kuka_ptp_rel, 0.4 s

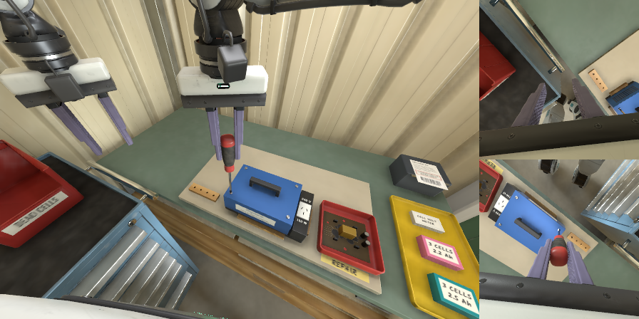R joints 126 -2 -104 77 -51 85 61, 403 72 259, 0 0 -100, -20 98 0, 29. L joints 119 67 -94 106 -73 108 83, 400 349 257, 0 0 -100, 68 -74 0, 53. Torso joints 376. Base. Head 8 45. Camera 150 11 498, 70 10 -71, 14 -99 0

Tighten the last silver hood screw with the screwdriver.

R: PTP_REL {A1 6.11, A2 -2.28, A3 -7.68, A4 0.15, A5 8.34, A6 -4.94, A7 46.82}
R: GRIP(0.0)
